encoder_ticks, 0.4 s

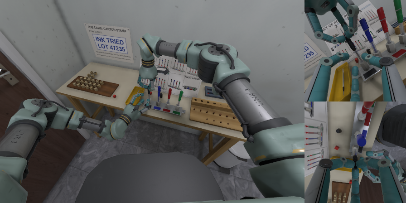R joints 94 3 -102 55 -111 100 59, 609 -9 137, 0 0 -100, -77 63 0, 7, tips 0 -11 132, 10 5 132, -10 6 132. L joints 72 28 -125 103 -33 -74 -117, 575 22 83, 82 -57 0, -57 -82 0, 36, tips 0 26 147, 22 -13 147, -22 -13 147. Torso joints 361. Base. Camera 106 -3 593, 66 -3 -75, -5 -100 0
3119,2079,890,2668,789,3183,2723,7,0,-11,132,10,5,132,-10,6,132,2864,2371,620,3214,1672,1202,718,36,0,26,147,22,-13,147,-22,-13,147,361,0,0,2048

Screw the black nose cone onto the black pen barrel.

3103,2082,927,2668,742,3210,3089,3,0,5,119,-10,-6,111,11,-6,111,2864,2371,620,3214,1671,1202,718,36,0,25,147,22,-13,147,-22,-13,147,361,0,0,2048
